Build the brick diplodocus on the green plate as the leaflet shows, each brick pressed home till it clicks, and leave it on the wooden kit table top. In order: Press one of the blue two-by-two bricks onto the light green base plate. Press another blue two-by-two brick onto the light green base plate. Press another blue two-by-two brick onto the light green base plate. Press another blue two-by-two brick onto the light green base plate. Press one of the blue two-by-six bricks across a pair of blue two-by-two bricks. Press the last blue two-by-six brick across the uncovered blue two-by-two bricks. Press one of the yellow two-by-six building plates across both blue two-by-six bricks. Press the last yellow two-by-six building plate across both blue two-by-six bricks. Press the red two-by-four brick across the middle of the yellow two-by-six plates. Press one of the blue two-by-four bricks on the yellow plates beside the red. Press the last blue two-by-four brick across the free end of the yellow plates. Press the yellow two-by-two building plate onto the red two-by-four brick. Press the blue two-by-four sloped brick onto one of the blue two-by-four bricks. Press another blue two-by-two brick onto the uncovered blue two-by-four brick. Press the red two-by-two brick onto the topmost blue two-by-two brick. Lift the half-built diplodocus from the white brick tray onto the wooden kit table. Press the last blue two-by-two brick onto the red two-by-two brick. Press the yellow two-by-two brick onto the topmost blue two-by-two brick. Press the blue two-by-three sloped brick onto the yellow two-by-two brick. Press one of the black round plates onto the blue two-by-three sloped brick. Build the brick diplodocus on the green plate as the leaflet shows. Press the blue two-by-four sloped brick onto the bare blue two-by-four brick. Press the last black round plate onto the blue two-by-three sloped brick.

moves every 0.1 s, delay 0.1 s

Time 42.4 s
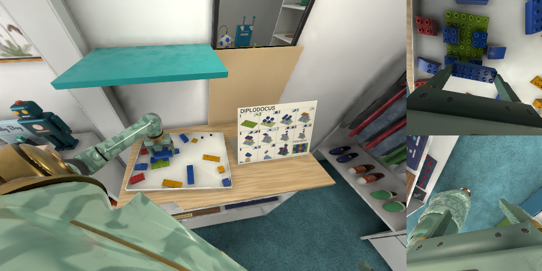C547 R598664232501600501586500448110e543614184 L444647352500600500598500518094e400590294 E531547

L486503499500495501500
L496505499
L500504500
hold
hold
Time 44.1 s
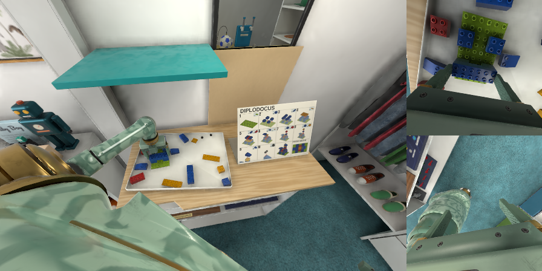C547 R597664232500600501586500448110e542614185 L441651352499600501597500522094e400591294 E531547

L500505499
L500499499499500500510
L500498499499500500509
hold
hold
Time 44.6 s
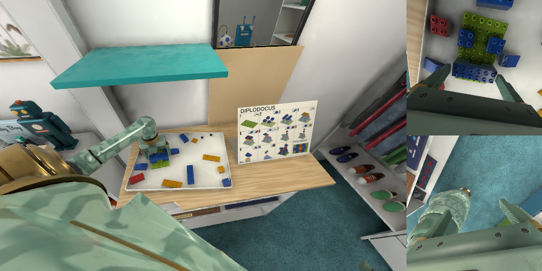C547 R598664232501600501586500448110e543614184 L441650351499600500597501522103e399590293 E531547

L500497500
L502488499
L506477497
L519474490500501500500e498493506
L534479482500502499500e505499507
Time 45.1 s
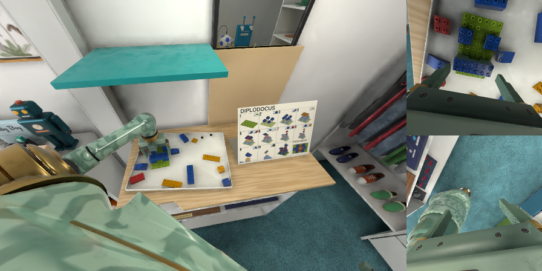C547 R598664232501600501586500448110e543614184 L444643349499600500598501522103e398587295 E531547

L544492477500503500500e513508507
L547505475500503500460e520515505
L547514475500503500460e526522502
L546517476500503500460e530524499
L545519476499503499467e532524496
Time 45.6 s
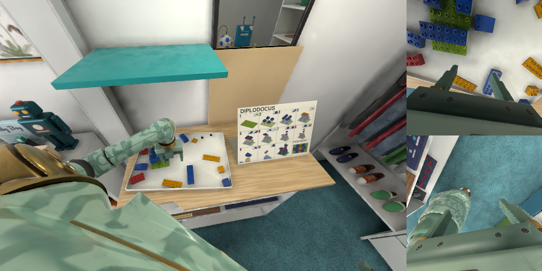C547 R598664232501600501586500448110e543614184 L468645337499600501599501517063e409595297 E531547

L543518477499503499500e531521495
L533516481500502500500e525517494
L523512488
L512506494500501499500
hold
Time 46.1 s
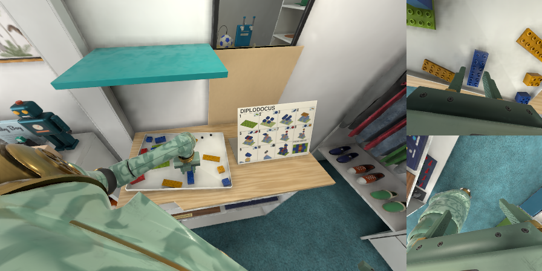C547 R598664232501600501586500448110e543614184 L483652329500600500599500514040e420603295 E531547

L500500499
hold
hold
L501503500
L501506500
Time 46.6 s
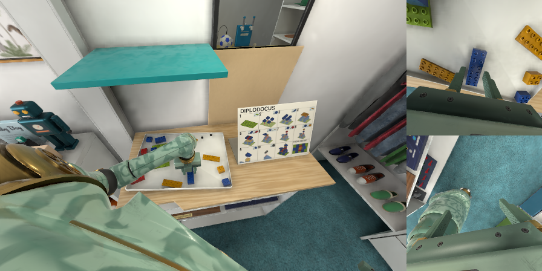C547 R598664232501600501586500448110e543614184 L483652329500600500599500513040e420603294 E531547

L501508500
L500509500
L500508500
L500505500
hold
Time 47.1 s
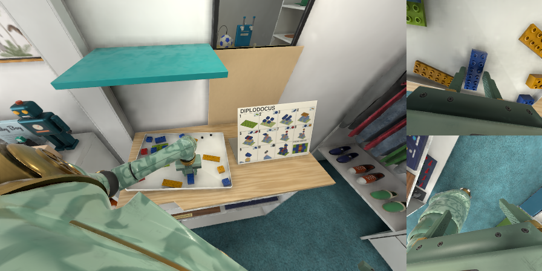C547 R598664232501600501586500448110e543614184 L484657329500600500599500513040e421604293 E531547

hold
L500500500500500500460
hold
hold
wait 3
L493492505500506500500
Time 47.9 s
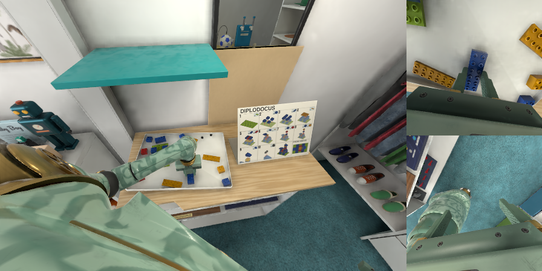C547 R598664232501600501586500448110e543614184 L484657329500600500599500513030e421604293 E531547

L486484511500512500500
L477481519500520500500
L471481524500527501500
L467482527500530500500e477480511
L466484527500531500500
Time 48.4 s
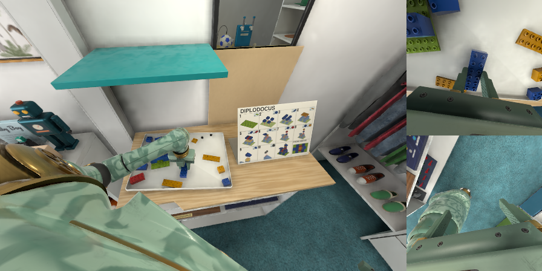C547 R598664232501600501586500448110e543614184 L473649338500600500598500481030e412596299 E531547

L466486527501531500500
L466486528501531501500
L466488527501531501500
L466489527500531500500e488486504
L466491527500531500500e492490502
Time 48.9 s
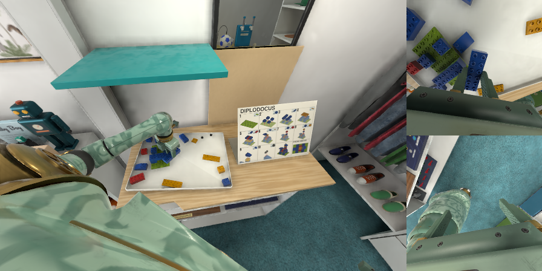C547 R598664232501600501586500448110e543614184 L457643350500600500577500436030e404587302 E531547

L466495527501531501500
L467502527501531501500
L470509525501528500500
L479516517501520500500
L489519509501511501500
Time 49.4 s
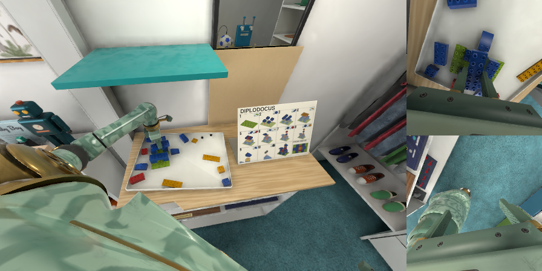C547 R598664232501600501586500448110e543614184 L439643366501600500529500404030e402584304 E531547

L496515503501505501500
L499509501
L500504499
L500502499
hold
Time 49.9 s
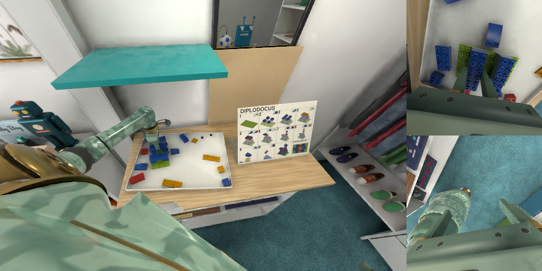C547 R598664232501600501586500448110e543614184 L437649367500600501522501403030e404586303 E531547

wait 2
L500500500
hold
L499501500
L499501500
L500502500
L501504500
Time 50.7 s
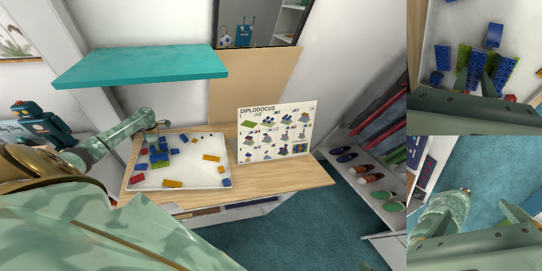C547 R598664232501600501586500448110e543614184 L437650367500600501523501403030e404587303 E531547

L500506500
L500509499
L500512499
L500513499
L500513499499500499500
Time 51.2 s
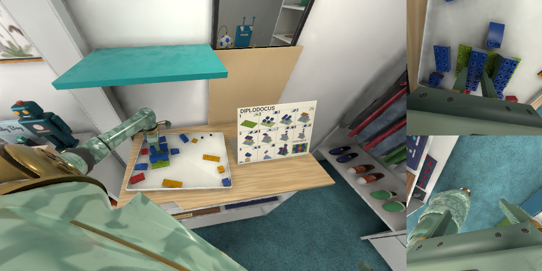C547 R598665232500600501586500448110e542614185 L437651368499600501523501403030e404587304 E531547

hold
hold
L500505499
L500499499500500499510e498502496
L500498499500500499509
